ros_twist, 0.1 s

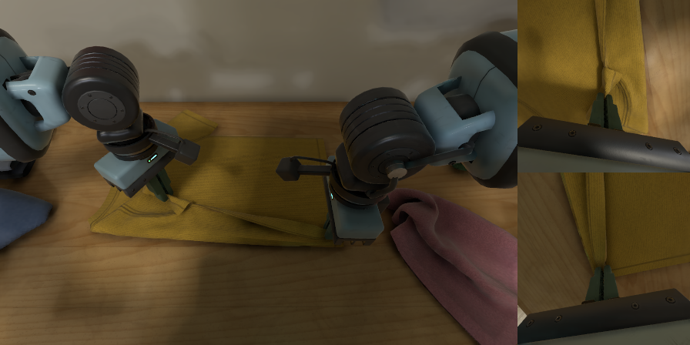R 393 -120 24, 0 -1 -100, 100 -3 0, 4. L 463 170 31, 0 -1 -100, -86 52 -1, 3. Base. Head 0 52. Camera 221 0 397, 62 0 -79, 0 -100 0

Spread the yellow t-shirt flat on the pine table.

right_twist: {linear: {x: 0.000, y: 0.000, z: 0.000}, angular: {x: 0.00, y: 0.00, z: 0.00}}
right_gripper: {position: 0.000}
left_twist: {linear: {x: 0.003, y: -0.001, z: -0.008}, angular: {x: 0.01, y: 0.01, z: -0.02}}
left_gripper: {position: 0.001}
cmd_vel: {linear: {x: 0.000, y: 0.000}, angular: {z: 0.00}}
head: {pan: 0.00, tilt: 0.00}
